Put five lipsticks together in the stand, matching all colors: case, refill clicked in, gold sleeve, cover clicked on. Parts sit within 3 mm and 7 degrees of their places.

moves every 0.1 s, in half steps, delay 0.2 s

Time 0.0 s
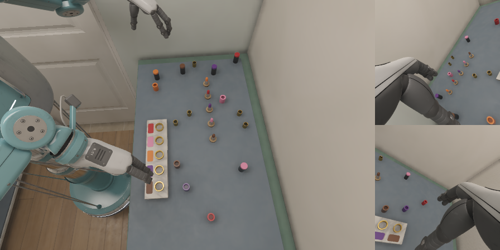C564 R463624280500600500595500468096t515488623i521606624m504606625e401578225 L469618393500600500405500532096t515512623i521394624m504394625e394612425

hold
Lm500502500
Li498500500m500519499
Li496500500m500544485
Li495500500m501556462
Lm502543456
Li498500500m502520467
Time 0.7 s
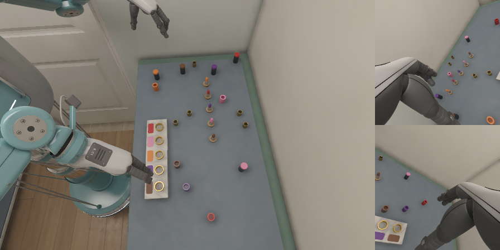C564 R463624280500600500595500468096t515488623i521606624m504606625e401578225 L469618393500600500405500532087t515512623i519395624m504426619e394612425

Lm501505486
Lm500502493
Lm500500495
Rm500498500
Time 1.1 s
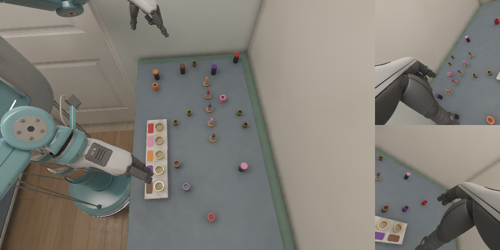C564 R463624280500600500595500468096t515488623i521606624m504606625e401578225 L469618393500600500405500532071t515512623i516395624m506456579e394612425

Ri498500500m500481499
Ri496500500m500456485
Ri495500500m501444462
Rm502457456
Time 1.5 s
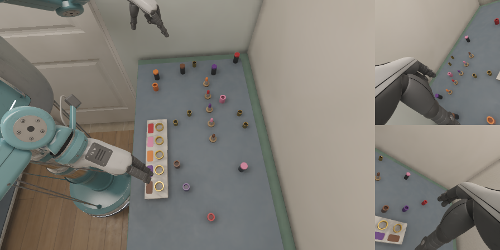C564 R463624280500600500595500468096t515488623i520606624m504595625e401578225 L469618393500600500405500532072t515512623i516395624m506456574e394612425

Ri498500500m502480467
hold
Rm501498493
Ri499499500m500500495
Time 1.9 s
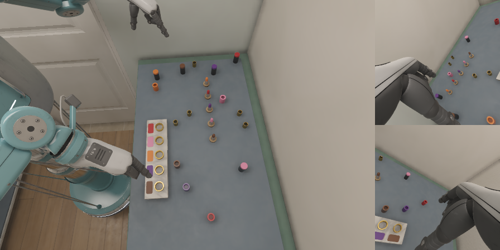C564 R463624280500600500595500468072t515488623i516605624m506544579e401578225 L469618393500600500405500532072t515512623i516395624m506456574e394612425

R506500503500496500500t500506501i499494501 L508496495t500494501i499506501
R513500507500492500500t500511501i499489501 L521488488500498500500t500489501i499511501
R527516511500486500500t500512501i500486501 L544492475500496500500t500488501i500512501
R540540518500478500500t500513500i500487500 L566506460500494500500t500487500i500512500
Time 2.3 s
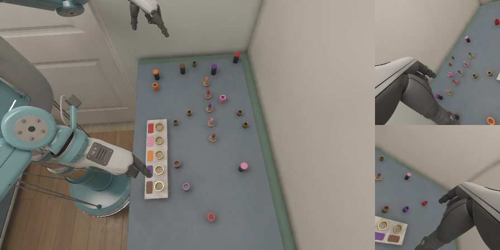C564 R464624281500600500595500470067t515491624i515601625m506544574e401578226 L470617392500600500405500531067t515509624i515398625m506456574e395612425

R547562521500474500500t500513500i500488500 L581520451500494500500t500487500i500513500
R547576521500474500500t500513500i500488500 L587528448500492498500t500487500i500513500
R538580518500478500500t500513500i500489500 L587534448500492498500t500486500i500512500
R528578513502484498500t500504500i500497500 L585538446500492498500t500494500i500504500
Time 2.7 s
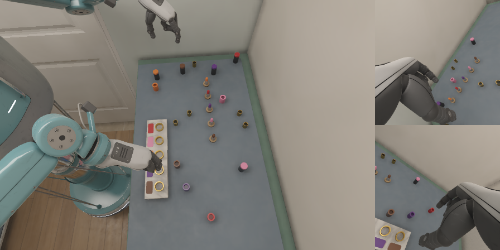C564 R473633284499600500599501485043t515507624i515585625m506544574e402580229 L485619383499600500404499527042t515493624i515415625m506456574e407609422

R515568508502490498500t500508499i501492499m500500497 L583542447500494498500t499500500i500502500
R506554503t500501500i500498500m500500501 L581548449500494498500t500498500i500502500
R502532500t500503500m500500501 L579554451498494498500i500503500
Rt500502500i500497500m500500501 L575560453498494498500t500496500
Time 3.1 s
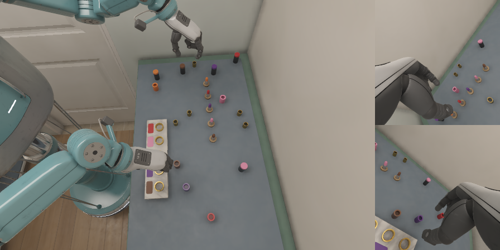C564 R478648287499600500600501496028t515517624i515575625m506544573e402587236 L502628372499600500402499522031t515486624i515422625m506456574e419609410

R500502500t501509499i501490499m500500497 L566566458500494498500t500495499i500506499m500500499
Rt500502500i500498500m500500499 L555574466t500499500i500501500m501500500
Rt500499500i500504500m500500501 L536570476500496498500t500495500i500505500m500500499
L517558488t500501501i500498501m500500501
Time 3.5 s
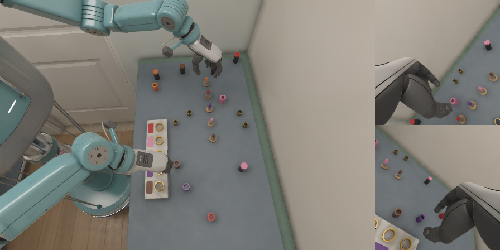C564 R478651287500600500600500496020t516521624i516569625m506544573e402589237 L517641363499600500402499518024t515481624i515427625m506456574e428609396

L506538495t500501500
Li500497500
L500504500
hold
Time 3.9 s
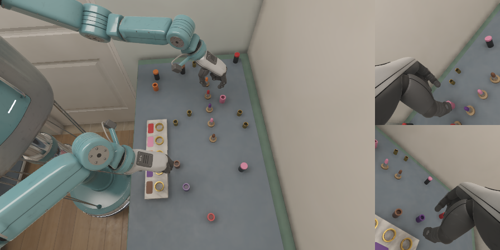C564 R478651287500600500600500496026t515519624i516576625m506544574e402589237 L521651361500600500401500516025t515481624i515425626m506457575e430609389

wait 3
Re500508498
R500498500
Re502508496 Le502510500
Re502506496 Le502512500
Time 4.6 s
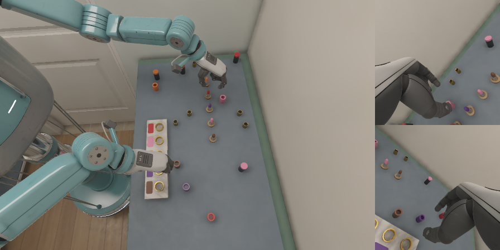C564 R478651287500600500600500496026t515519624i516576625m506544574e402589237 L521651361500600500401500516026t515482624i515425625m506457575e429610390

Re503510494 L500500498e502516500
Re503510494 Le504514502
Re503512494 L500498500e504516504
Re503512494 Le504518504
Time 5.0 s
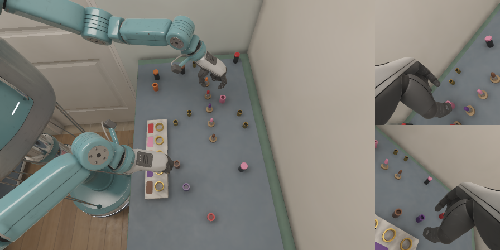C564 R478651287500600500600500496026t515519624i516576625m506544574e402591236 L521651361500600500401500516026t515482624i515425625m506457575e430612390

Re505514493 Le506520503
Re505514493 Le507522505
Re505516491 Le509522505
R500498500e507516491 Le508524503
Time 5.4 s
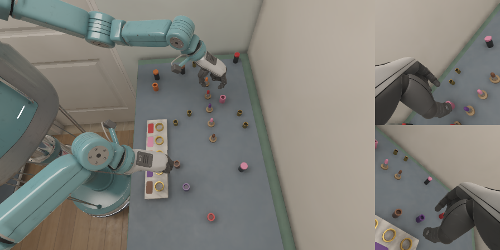C564 R478651287500600500600500496026t515519624i516576625m506544574e403594234 L521651361500600500401500516026t515482624i515425625m506457575e431616390

Re507518491 Le508526503
Re507520491 Le510526503
Re507520493 L500498500e512528503
Re509520493 Le512528503
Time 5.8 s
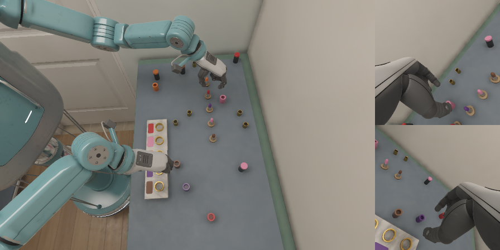C564 R478651287500600500600500496026t515519624i516576625m506544574e405597232 L521651361500600500401500516026t515482624i515425625m506457575e432622391

Re509520493 Le512530503
Re509522493 Le514528502
Re509522493 Le514528502
Re509522493 Le516528500
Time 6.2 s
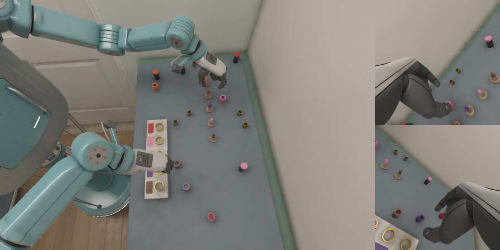C564 R478651287500600500600500496026t515519624i516576625m506544574e407603230 L521651361500600500401500516026t515482624i515425625m506457575e436629392

Re509522493 Le516528500
Re509522495 Le516528500
R500498500e511520495 L500498500e516526500
Re511520495 Le518526500
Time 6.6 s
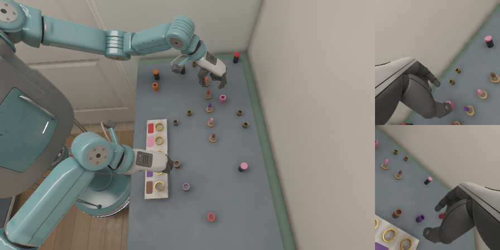C564 R478651287500600500600500496026t515519624i516576625m506544574e408607229 L521651361500600500401500516026t515482624i515425625m506457575e438634392

Re511522495 Le518526498
Re512522497 Le518526498
Re512522497 Le518526498
Re512522497 Le520526498
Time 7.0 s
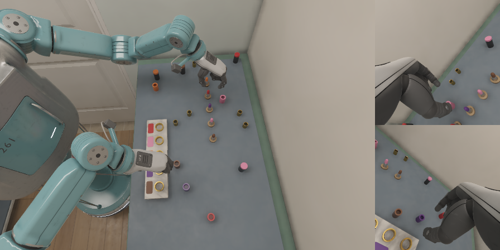C564 R478651287500600500600500496026t515519624i516576625m506544574e410611228 L521651361500600500401500516026t515482624i515425625m506457575e442640392

Re512522497 Le520526498
Re514522498 Le520524498
Re514522498 Le520524496
Re514520498 Le522522496
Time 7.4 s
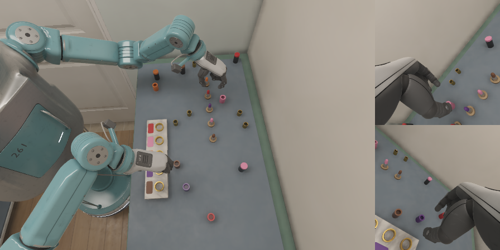C564 R478651287500600500600500496026t515519624i516576625m506544574e414617227 L521651361500600500401500516026t515482624i515425625m506457575e447647391

Re514520498 Le522522496
Re514522498 Le522522496
Re514522500 Le522522496
Re514522500 Le522522496
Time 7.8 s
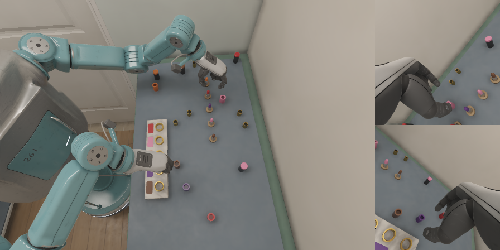C564 R478651287500600500600500496026t515519624i516576625m506544574e416621227 L521651361500600500401500516026t515482624i515425625m506457575e450650391

Re514520500 Le523520493
Re514520500 Le523520493
Re514522502 L500500500e523520493
Re514522502 Le523518493
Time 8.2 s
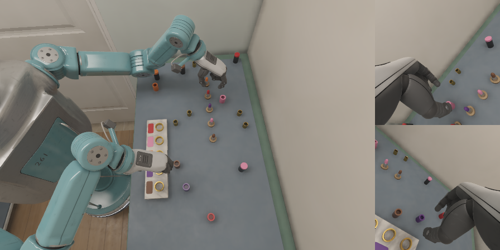C564 R478651287500600500600500496026t515519624i516576625m506544574e420626227 L521651361500600500401500516026t515482624i515425625m506457575e456656389

R500500500e514520502 Le522516496
R500502500e514520502 Le521512504
Re514520502 Le519508512
Re514518502 L500502500e516504516
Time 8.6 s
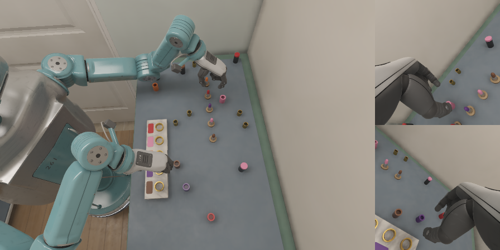C564 R478651287500600500600500496026t515519624i516576625m506544574e422630227 L521651361500600500401500516026t515482624i515425625m506457575e460659388

Re512516503 Le512500519
Re510514503 Le508498517
Re508512503 Le508500515
Re508510501 Le507500511
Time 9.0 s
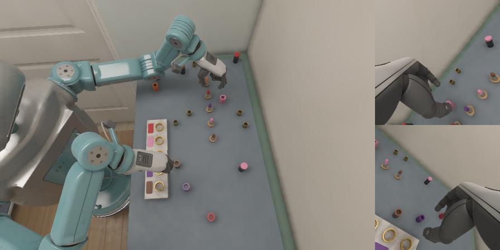C564 R478651287500600500600500496026t515519624i516576625m506544574e425634228 L521651361500600500401500516026t515482624i515425625m506457575e463660392

Re508512501 L502504500e505502509
Re506510503 Le505500508
R500502500e506508501 Le505500508
Re506508503
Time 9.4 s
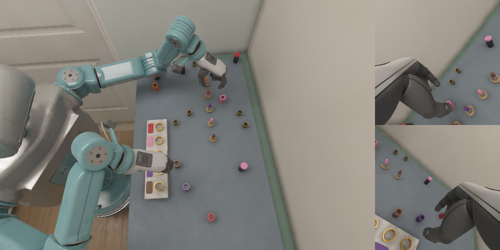C564 R478651287500600500600500496026t515519624i516576625m506544574e427636228 L521651361500600500401500516026t515482624i515425625m506457575e465660394

hold
Re502504502 Le500500504
R500502500 L500502500
hold
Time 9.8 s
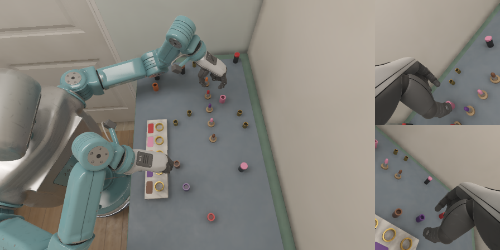C564 R478651287500600500600500496026t515519624i516576625m506544574e428638229 L521651361500600500401500516026t515482624i515425625m506457575e466660395

hold
hold
B500498502
B503491512
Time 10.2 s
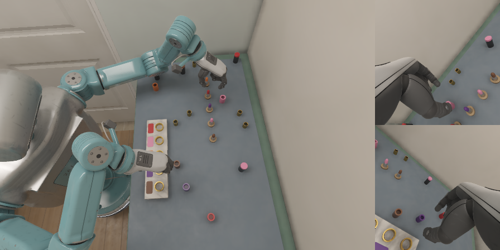C564 R478651287500600500600500496026t515519624i516576625m506544574e428638229 L521651361500600500401500516026t515482624i515425625m506457575e466660395

B507478527
L500500498 B511465543
R500500496 B514455555
B517449564
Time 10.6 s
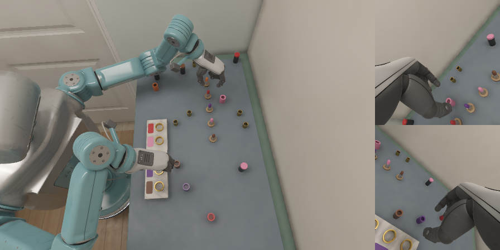C564 R479651288500600500600500500026t515519624i516576625m506544574e431638227 L519651364500600499401500512026t515482624i515425625m506457575e463660396

B518447567
B517448565
B515454557
B512463546
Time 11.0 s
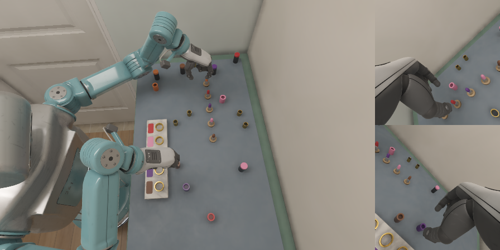C564 R483651290500600500598500518026t515519624i516576625m506544574e448638222 L508651372500600500400500494026t515482624i515425625m506457575e447660393

B508475532
B504488516
hold
hold
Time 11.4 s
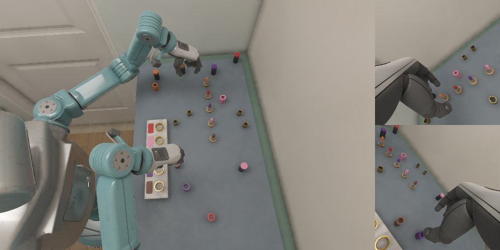C564 R486651291500600500595500533026t515519624i516576625m506544574e461638219 L500651376500600500402500479026t515482624i515425625m506457575e435660389

hold
hold
hold
hold
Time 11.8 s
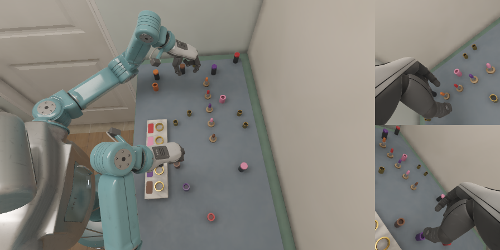C564 R486651292500600500594500533026t515519624i516576625m506544574e462638220 L499651377500600500402500479026t515482624i515425625m506457575e435660389

R501508508500506500500 L514496498e500488500
R504522516500512500500e497494510 L530498499e502476500
R507550523500520500500e495486509 L550518498e504482498
R509574529500526500500e495484511 L568544498e511498489
R509590529500526500500e498500518 L574566498
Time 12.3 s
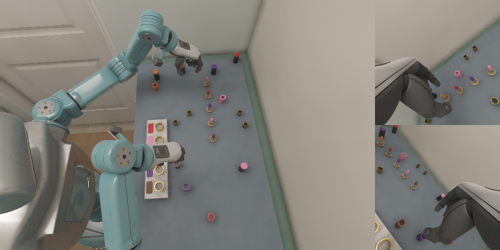C564 R487653294500600500596500529026t515519624i516576625m506544574e461637221 L502651377500600500402500479026t515482624i515425625m506457575e435657388

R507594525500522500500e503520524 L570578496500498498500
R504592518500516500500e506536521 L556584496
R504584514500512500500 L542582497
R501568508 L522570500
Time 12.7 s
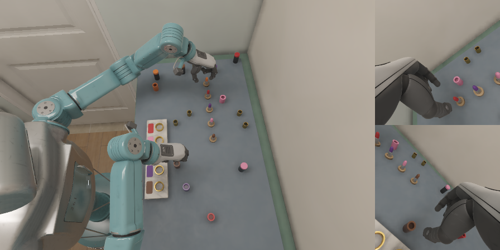C564 R489671299500600500599500512026t515519624i516576625m506544574e461638224 L516663376500600500402500478026t515482624i515425625m506457575e438659385

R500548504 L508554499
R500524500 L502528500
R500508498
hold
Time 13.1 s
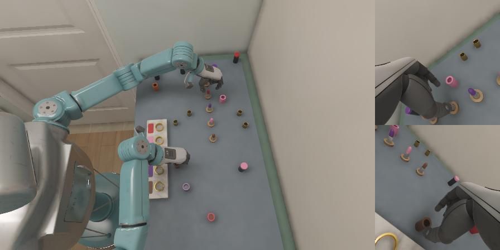C564 R489686301500600500600500506026t515519624i516576625m506544574e462645226 L522679376500600500403500478026t515482624i515425625m506457575e438667384

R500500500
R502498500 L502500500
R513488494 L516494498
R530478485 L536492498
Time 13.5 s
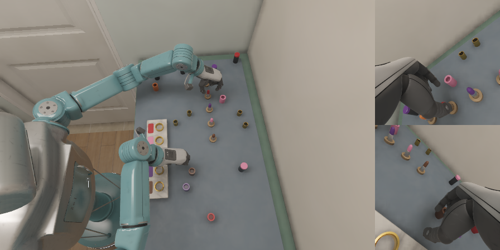C564 R489687301500600500600500506026t515519624i516576625m506544574e462645226 L522679376501600500403500478026t515482624i515425625m506457575e438667384

R547484475 L560508495
R557496472 L574530494502498502500
R546512477 L556542496
R527520487 L530542499
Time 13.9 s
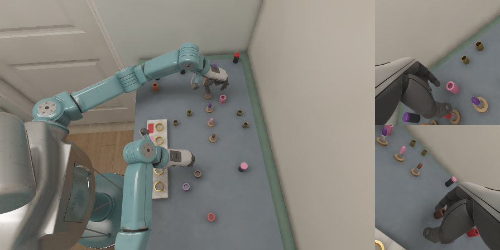C564 R495683298500600500600500506026t515519624i516576625m506544574e462644224 L530679375500600499403500478026t515482624i515425625m506457575e442664379

R510516497 L510528501
L502510500500500498500
hold
L500500500
